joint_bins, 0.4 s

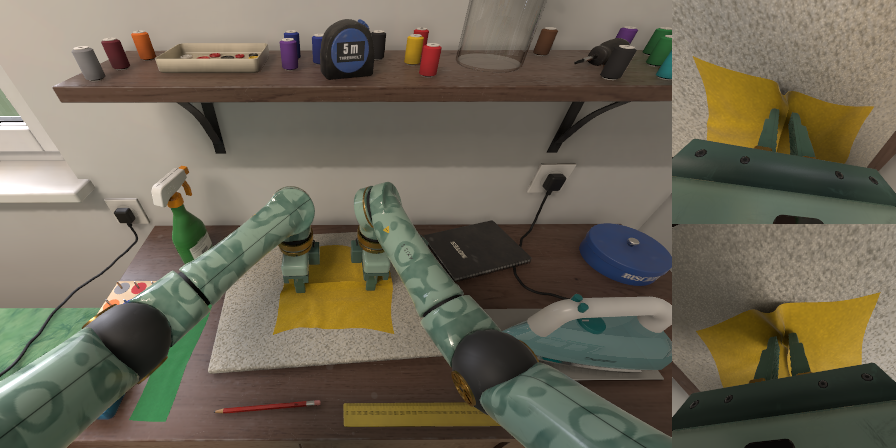R joints 52 -9 -22 58 144 128 67, 566 -75 825, -1 0 -100, -100 -2 1, 15. L joints 59 5 -50 61 80 -119 -8, 560 78 825, 0 0 -100, 100 4 0, 16. Torso joints 323. Base. Head 0 42. Camera 154 0 1365, 74 0 -67, 0 -100 0

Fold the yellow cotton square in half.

128 128 129 127 128 127 128 18 128 128 128 129 128 127 131 17 128 128 128 128 128 128
